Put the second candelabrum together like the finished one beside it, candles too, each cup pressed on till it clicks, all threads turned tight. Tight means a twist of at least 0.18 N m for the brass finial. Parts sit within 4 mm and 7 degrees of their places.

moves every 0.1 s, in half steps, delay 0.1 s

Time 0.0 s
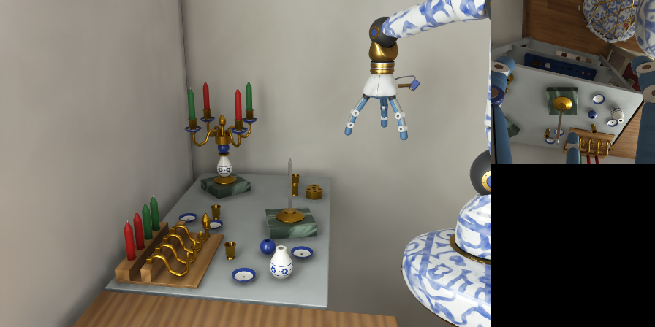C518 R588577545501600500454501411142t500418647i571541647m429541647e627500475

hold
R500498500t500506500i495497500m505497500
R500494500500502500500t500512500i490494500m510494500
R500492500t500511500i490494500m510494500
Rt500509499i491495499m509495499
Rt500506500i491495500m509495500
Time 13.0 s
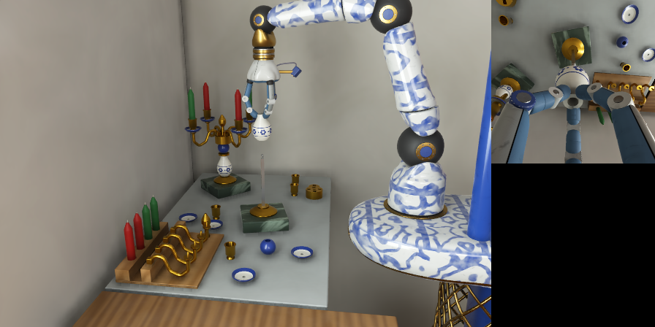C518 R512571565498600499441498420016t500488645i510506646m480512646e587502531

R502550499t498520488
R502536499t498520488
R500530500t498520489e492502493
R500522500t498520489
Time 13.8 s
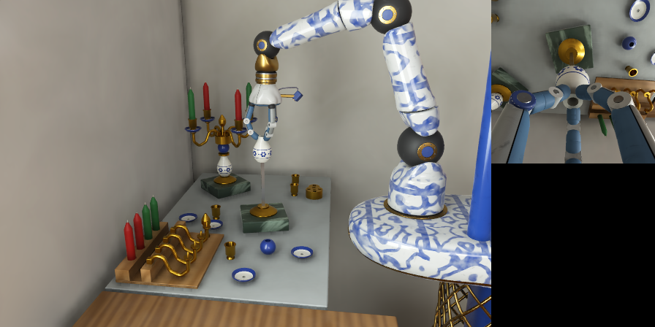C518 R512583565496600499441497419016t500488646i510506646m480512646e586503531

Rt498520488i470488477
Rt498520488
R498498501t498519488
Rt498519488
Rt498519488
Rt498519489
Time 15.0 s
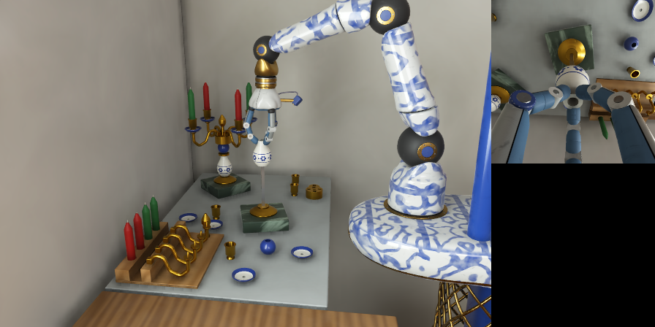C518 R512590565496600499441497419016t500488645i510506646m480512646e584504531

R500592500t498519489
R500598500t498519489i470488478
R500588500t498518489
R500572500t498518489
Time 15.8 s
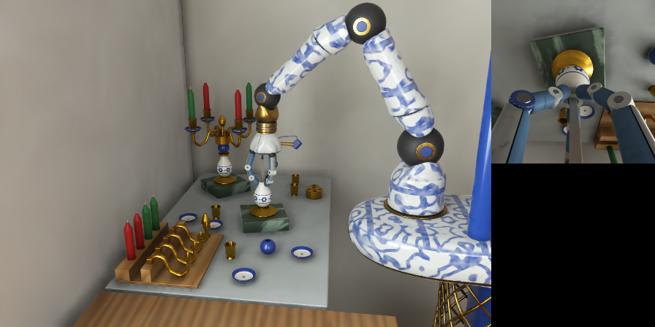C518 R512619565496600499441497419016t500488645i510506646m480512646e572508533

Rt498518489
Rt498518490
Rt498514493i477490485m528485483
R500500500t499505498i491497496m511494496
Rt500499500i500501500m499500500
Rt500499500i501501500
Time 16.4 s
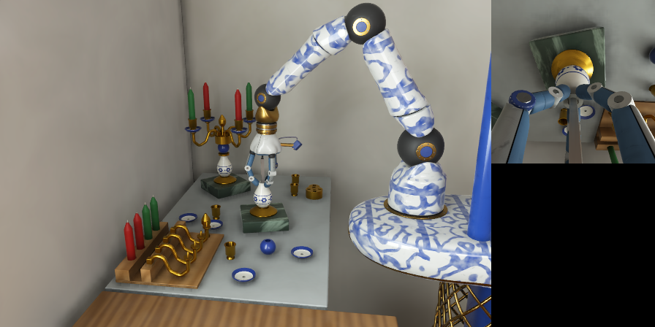C518 R512619565496600499440497420017t500487646i511507646m479513647e572508533

R500496500t500498500i501501500m499501500
R500474500t500498499i501501499m499501499
R501446502t500493500i506503500m496502500
R502414503500506500500t500487501i513507500m491505500
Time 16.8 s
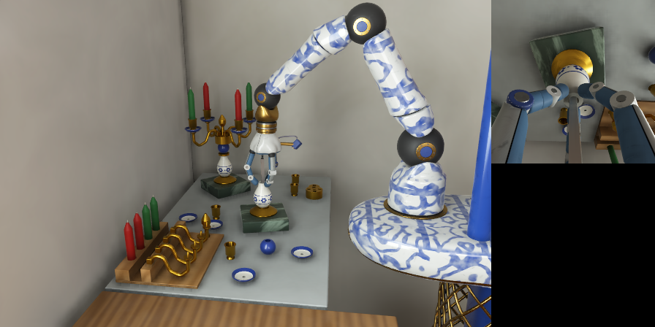C518 R512615565496600499440497420022t500484645i513508646m477514647e575507532

R504394507499514498500t500484501i516508500m488506500
R510382513499526498500t500488501i512506500m492504500
R517378520499538498500t500493500m497501500
R528384537498544497500m501499500
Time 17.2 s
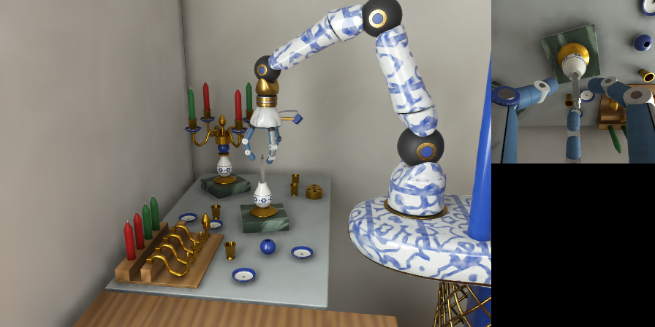C518 R513593567496600499430497429052t500468647i528516646m467520647e585503531

R538402554498544497500m503498500
R552440574498542497500m503498500
R562478587499542498500
R565522592499544498500
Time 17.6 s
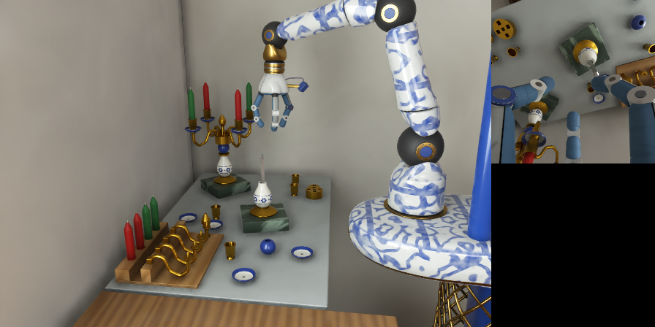C518 R522576579497600499412497454052t500466646i529517646m470518647e590502533

R564552590501546497500
R562572587501546497500
R558580580501546497500
R556588576501546497500e455518526
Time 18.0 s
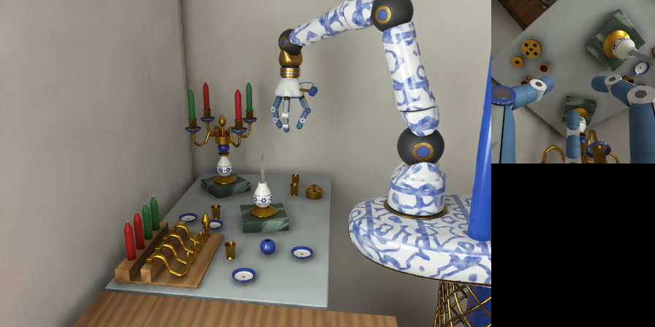C518 R536587597498600499401498485052t500466646i529517646m470517647e586503538

R554592573501546497500
R552594569502546499500
R552596569502546499500
R549596569502544499500
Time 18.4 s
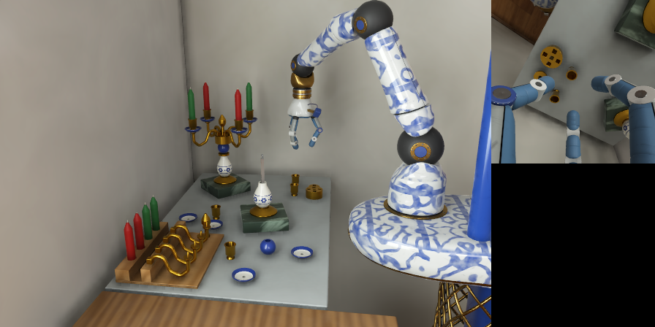C518 R547607612499600499402499518052t500466646i529517646m470517647e576509547

R549596569502544499500
R549594569502538499500
R547590565502530499500
R537576552502518499500
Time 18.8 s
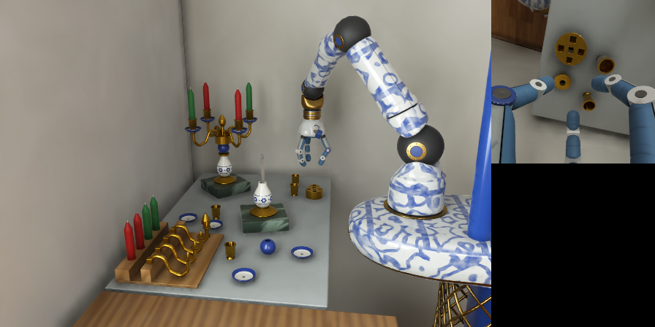C518 R558627626500600499411500545052t500466646i529517646m470517647e568520562

R526554536
R511528519501502502500
R504510507
hold
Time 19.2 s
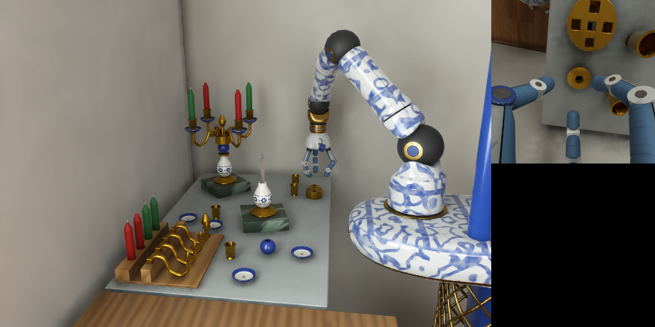C518 R562637633500600499414500551052t500466646i529517646m470517647e567525568

hold
R494492497502516499500
R490488494500532500500
R488494491500538500500
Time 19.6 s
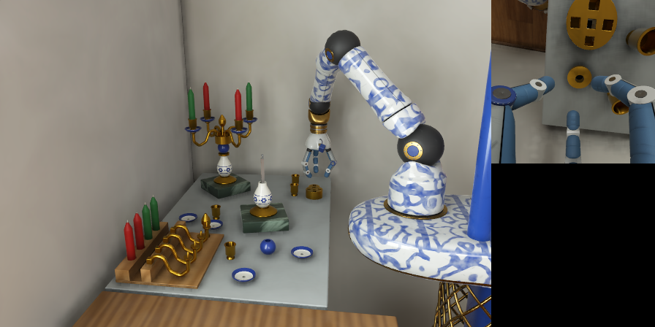C518 R562636633500600500418500557052t500466646i529517646m470517647e566524567

R488504491500534500500e480508489
R493506495500522500500
hold
hold
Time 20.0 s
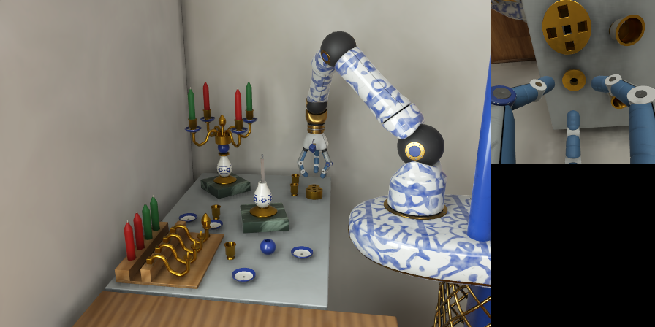C518 R560636631500600500431500572052t500466646i529517646m470517647e563525565

hold
R498518497
R496538498
R497548499
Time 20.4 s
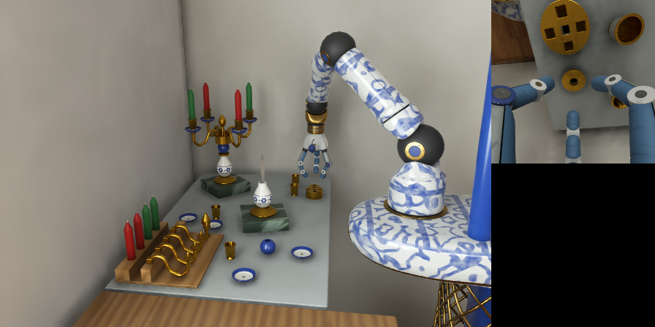C518 R560639631500600500431500572052t500466646i529517646m470517647e562527567

R499546498
R499534498
R500524500
R501512502
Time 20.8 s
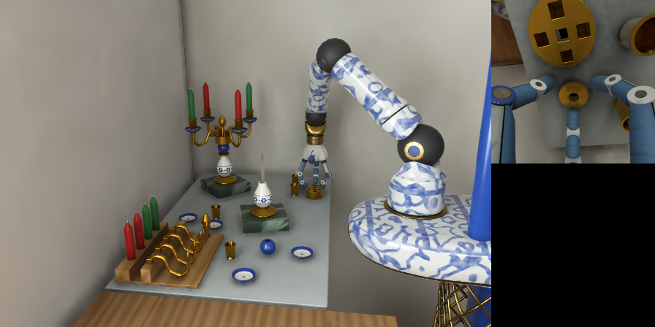C518 R559647631500600500431500572052t500466646i529517646m470517647e561530570

hold
R499500498
hold
hold
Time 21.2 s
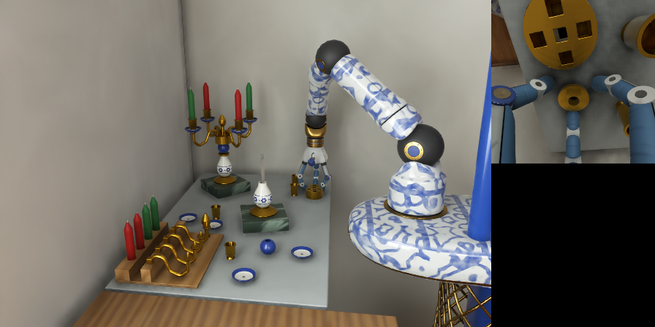C518 R559648631500600500431500572052t500466646i529517646m470517647e561531570

hold
R500502500
R500504500
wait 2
Rt500505500i496498500m504498500
hold
Ri496498500
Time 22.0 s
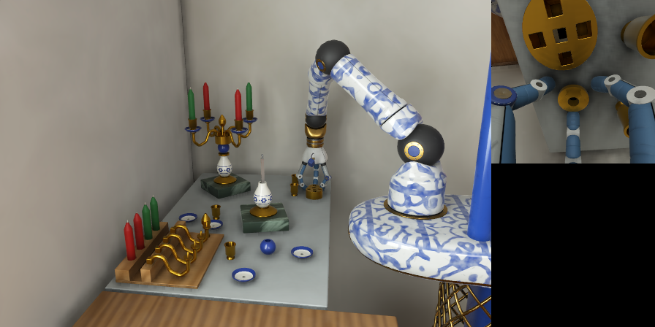C518 R559648631500600500431500572047t500469646i527515646m472516647e561531570

Rt500505500i496498500m504497500
Ri496498500m504497500
Rt500505500i496498500m504497500
Rt500505500i496498500m504498500
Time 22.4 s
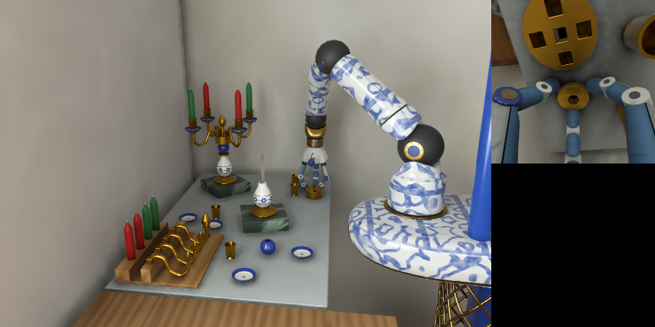C518 R559648631500600500431500572038t500474646i523513646m475514647e561531570

Rt500505500i496498500m505498500
Rt500499500i496498500m501500500
Rt500503499i497498499m504497499
Rt500508497i491494496m511494496
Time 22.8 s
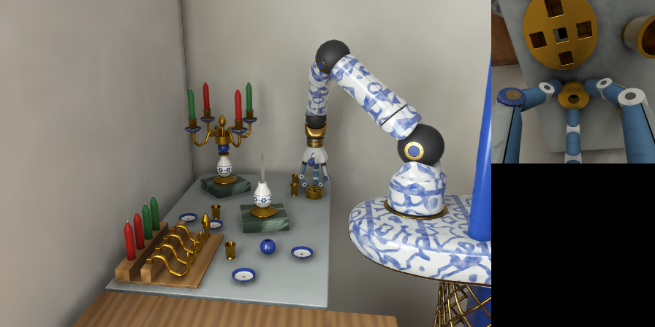C518 R559648631500600500431500572035t500475647i520512647m475514647e561531570

Rt500513494i485492492m517491492
R499490498t500513494i485492492m518490492
R498464497t500512495
R491430484500498500500
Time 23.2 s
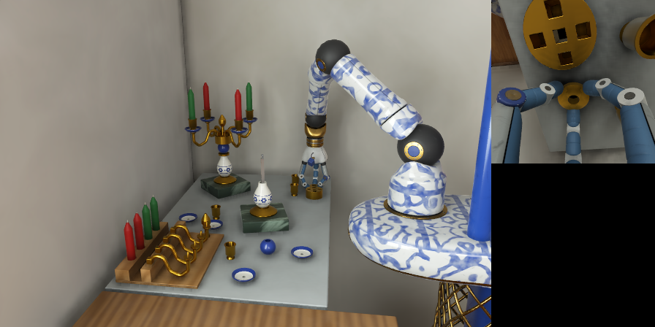C518 R559645631500600500431500572032t500478646i520511646m477514646e561529569

R479404468
R464392449499496498500e514444420
R455390438e517444414
R449394428498496501500e527448415
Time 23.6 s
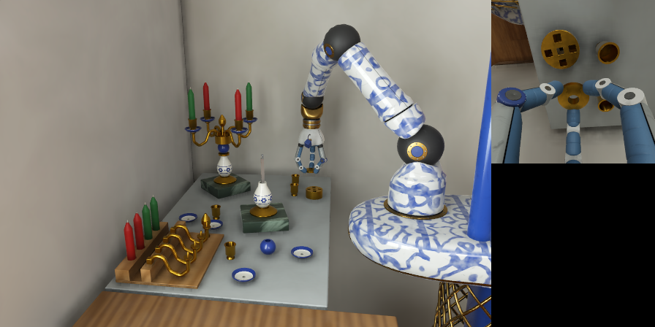C518 R552624621500600501429500571032t500478646i520511646m477514646e565518553

R446400423498496501500e537452421
R440404417497496499500
R438410413499496498500i484494492m516489492
R437414412500496500500
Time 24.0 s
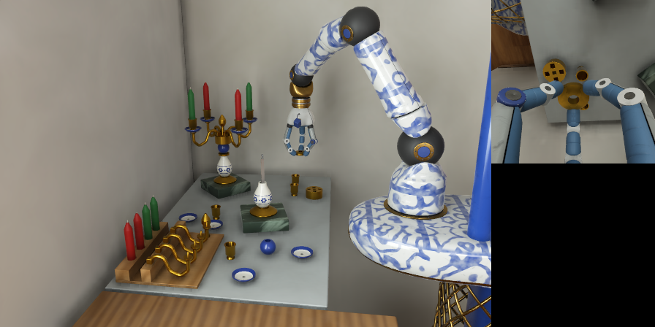C518 R540604605500600501427500569032t500478646i519511646m477514646e574508538

R435418408498496501500
R433422405497496499500
R429430402497494499500
R428440401
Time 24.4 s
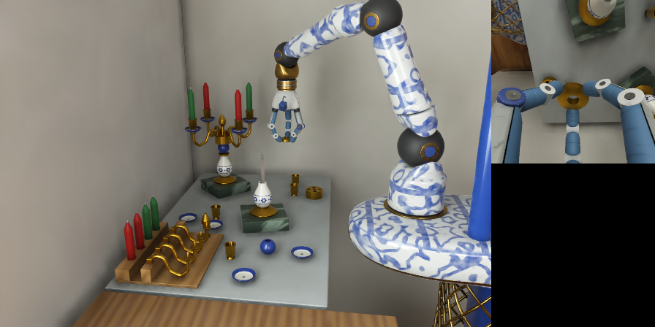C518 R527589586500600501425500566031t500478646i519511646m476513646e582504530

R426450397498496501500
R435470408
R450494430
R470506457
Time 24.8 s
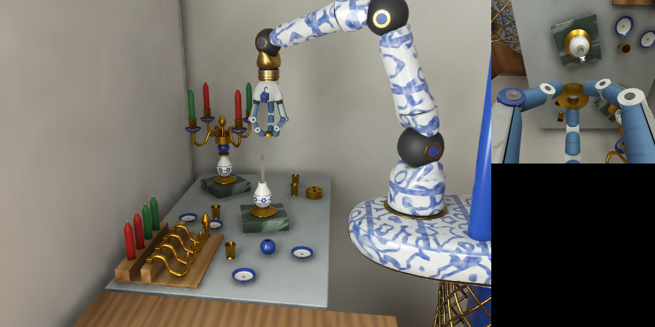C518 R513582567500600501424499565031t500478646i519511646m476513646e582504525

R487506482
hold
hold
hold
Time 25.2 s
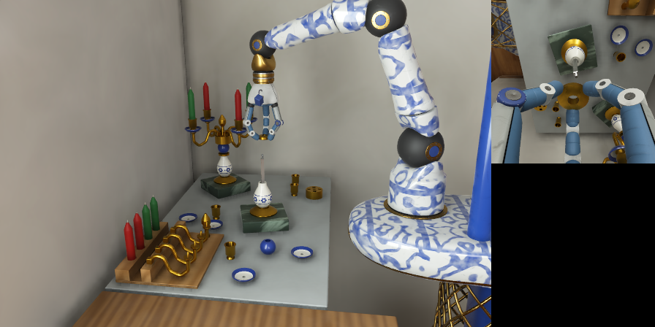C518 R512583565500600500424500565031t500478646i519511646m476513646e581504525

R495524496i486493493
R490548492e475508489
R490556492
R495550496
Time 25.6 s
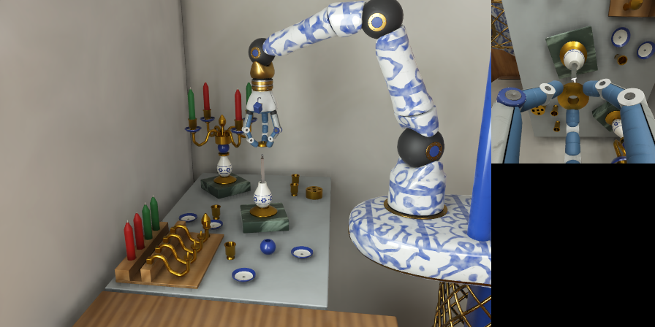C518 R510591564500600500424500565031t500478646i519511646m476513646e578505523

R500542500
R500540500
R500550500
R500566500
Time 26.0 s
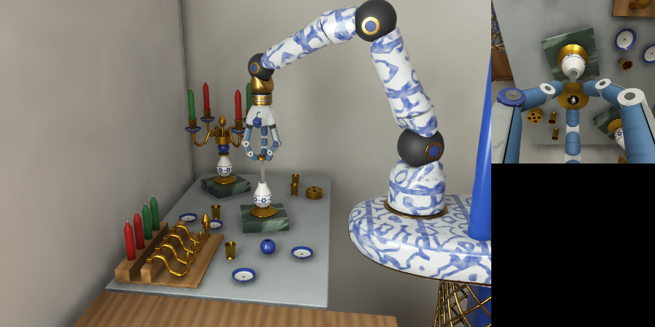C518 R510601564500600500424500565032t500478646i519511646m476513646e574507523

R500570500
R500562500
R503544501
R502526499
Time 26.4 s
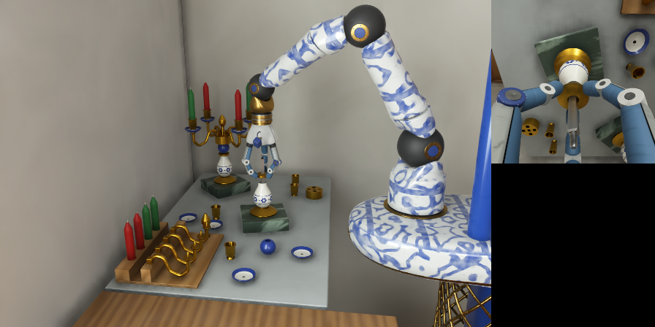C518 R510613564500600500424500565032t500478646i519511646m476513646e568510523

R501512502
R500502500
hold
hold
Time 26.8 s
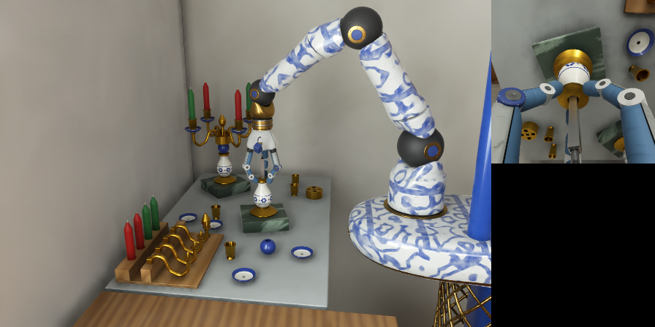C518 R510615564499600500424500565032t500478646i519511646m476513646e567510523

Rt500509497i489495496m513493495
R500498500t500503499i496498499m505497499
Rt500499500i501500500m499500500
R500494500t500499500i501501500m499500500
